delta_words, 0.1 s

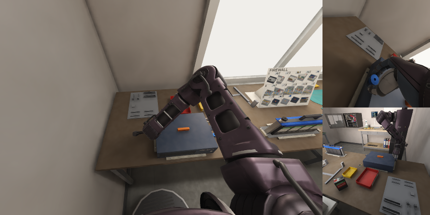R -46 568 327, 0 100 0, 3 0 100, 28, tips 12 19 105, 20 59 106, 5 59 105, -8 34 51, -18 33 46. Base. Head -12 48. Camera 669, 0 74 67, 100 0 0

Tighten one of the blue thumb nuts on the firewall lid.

R right 0 ccw 28 open 1t500500500i500500500m500500500r500499503l500500502 B500500500
